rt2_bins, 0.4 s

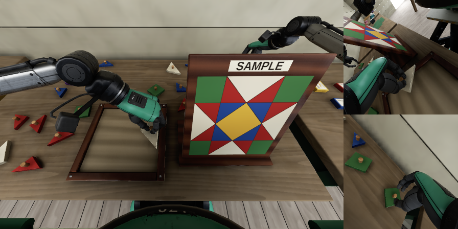R 698 -373 60, -1 0 -100, 97 23 -1, 28, tips 15 25 125, 24 68 125, 6 68 125, -10 40 67, -22 39 60. L 333 66 80, 0 -1 -100, 13 99 -1, 4, tips 15 -36 124, 23 -53 125, 6 -58 125, -10 -41 57, -22 -41 52. Base. Head 0 44. Camera 172 0 404, 55 0 -83, 0 -100 0

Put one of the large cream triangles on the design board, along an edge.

0 128 128 128 128 128 128 181 128 128 128 128 128 128 128 128 128 128 128 128 128 128 128 128 128 121 132 133 131 255 128 128 128 128 128 128 128 128 128 128 128 128 128 128 128 128 128 128 128 128
